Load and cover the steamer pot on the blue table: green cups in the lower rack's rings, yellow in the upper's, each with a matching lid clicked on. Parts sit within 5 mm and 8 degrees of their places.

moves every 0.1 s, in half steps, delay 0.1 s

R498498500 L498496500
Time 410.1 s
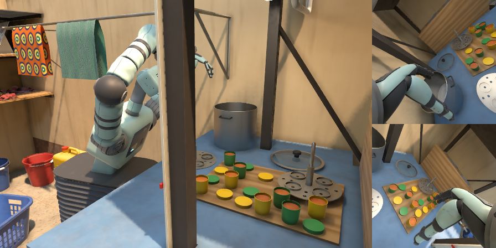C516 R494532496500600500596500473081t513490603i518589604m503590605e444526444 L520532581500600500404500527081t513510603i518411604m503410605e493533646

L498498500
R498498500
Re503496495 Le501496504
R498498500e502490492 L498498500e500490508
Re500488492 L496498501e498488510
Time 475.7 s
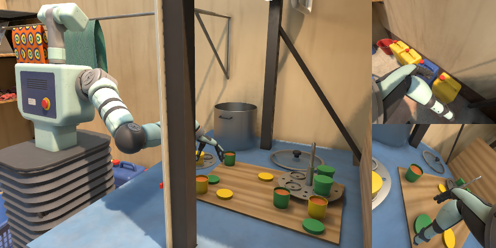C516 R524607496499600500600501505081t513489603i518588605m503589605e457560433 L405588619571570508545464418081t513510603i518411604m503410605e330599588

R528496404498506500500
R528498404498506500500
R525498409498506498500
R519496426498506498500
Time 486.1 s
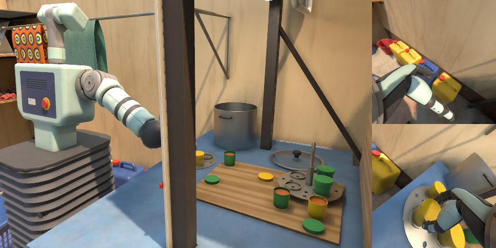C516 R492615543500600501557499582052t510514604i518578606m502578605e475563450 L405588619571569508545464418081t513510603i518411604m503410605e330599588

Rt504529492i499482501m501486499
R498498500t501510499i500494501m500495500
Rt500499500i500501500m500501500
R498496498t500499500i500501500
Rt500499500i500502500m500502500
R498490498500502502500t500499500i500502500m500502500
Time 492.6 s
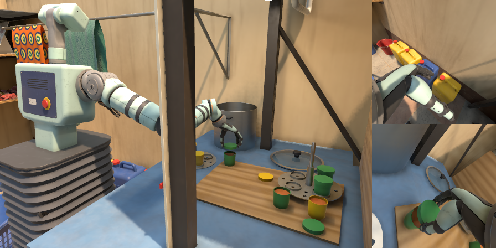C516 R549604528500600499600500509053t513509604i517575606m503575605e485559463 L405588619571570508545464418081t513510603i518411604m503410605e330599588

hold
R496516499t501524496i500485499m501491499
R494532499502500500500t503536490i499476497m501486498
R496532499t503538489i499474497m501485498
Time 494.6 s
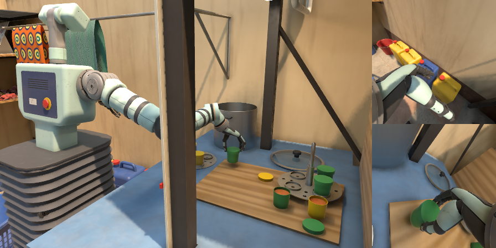C516 R552606522500600501600500510052t512510604i517574605m503574605e483559459 L406588619571570508545464418081t513510603i518411604m503410605e330599587

R538478414
R541488411498498500500
R541494411500498500500
R539494410500498500500
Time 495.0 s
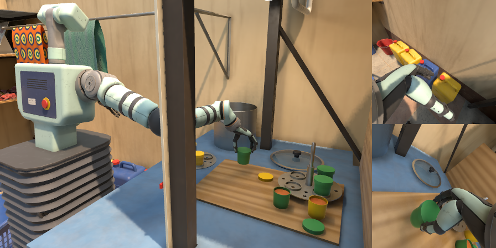C516 R560601503500600501599500512052t512510604i517574605m503574605e481552451 L405588619571570508545464418081t513510603i518411604m503410605e330599588

R539494410498498498500
R536494414498498498500
R528496432
R518496455498498500500
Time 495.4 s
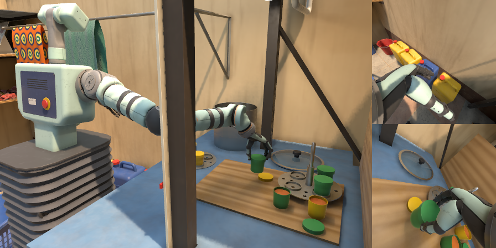C516 R569600483500600501599500514052t512510604i517574605m503574605e479551449 L405588619571570508545464418081t513510603i518411604m503410605e330599588

R509496477
hold
hold
hold
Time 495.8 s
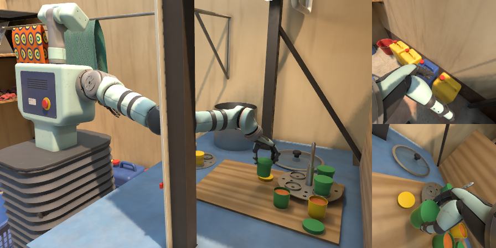C516 R573601477500600500599500515052t512510604i517574605m503574605e480551449 L405588619571570508545464418081t513510603i518411604m503410605e330599588

hold
hold
B506494500
B516484500
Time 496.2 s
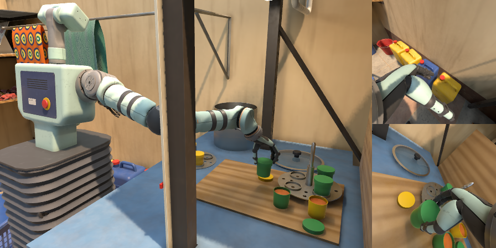C516 R572600477500600500599500515052t512510604i517574605m503574605e480551449 L405588619571569508545464418081t513510603i518411604m503410605e330599588

B526473500
B534465500
B538462499
B537462499
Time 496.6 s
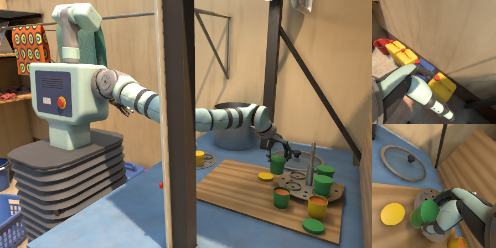C516 R590600481500600500599500515052t512510604i517574605m503574605e495551453 L422588623571569508544464418081t513510603i518411604m503410605e345599591

B533466500
B526474500
B516484500
hold
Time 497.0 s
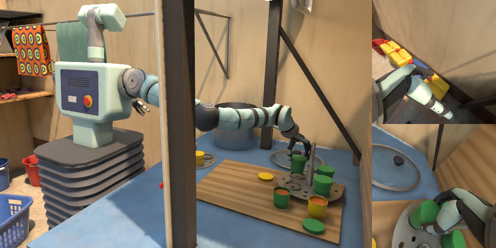C516 R609601485499600500599501515052t512510604i517574605m503574605e514551457 L442588628571570508545464418081t513510603i518411604m503410605e364599596

hold
hold
hold
hold
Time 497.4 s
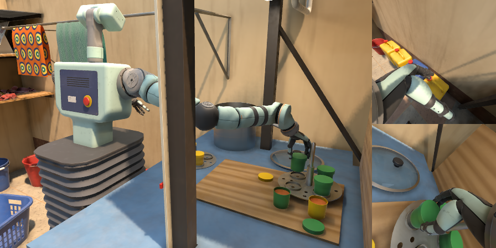C516 R608600485500600500599500515052t512510604i517574605m503574605e516551457 L441588627572569508544464418081t513510603i518411604m503410605e366599596

hold
hold
hold
hold
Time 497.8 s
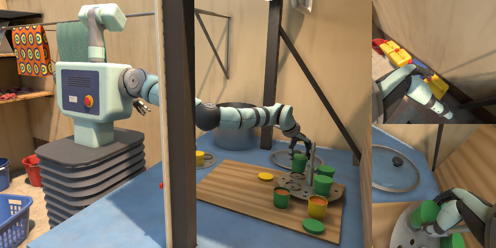C516 R609601486500600500599500515052t512510604i517574605m503574605e516551458 L442588628571570508544464418081t513510603i518411604m503410605e367599596

hold
R498510498
R499524496
R497524495
